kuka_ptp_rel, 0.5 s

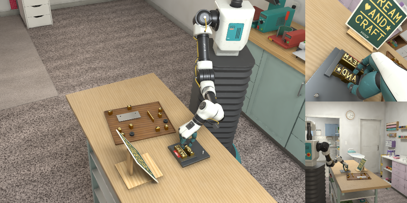R joints 36 -2 57 -37 -78 70, 594 -306 43, 1 -1 -100, 41 -91 1, 13, tips 18 27 124, 17 66 125, 7 45 63, -10 43 56, -22 42 51. Torso joints 433. Base. Camera 1729 -579 1204, -79 6 -61, 5 100 4

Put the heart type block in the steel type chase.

PTP_REL {A1 -4.43, A2 4.34, A3 15.36, A4 8.60, A5 -2.90, A6 -15.81}
GRIP(17.4)
SET_thumb({thumb_x -2.2, thumb_y -2.7, thumb_z 0.0})
SET_index({index_x -2.4, index_y 2.1, index_z -0.1})
SET_middle({middle_x 0.0, middle_y -1.0, middle_z 8.7})
SET_ring({ring_x 0.5, ring_y -3.3, ring_z 6.1})
SET_little({little_x 0.4, little_y -3.6, little_z 5.1})
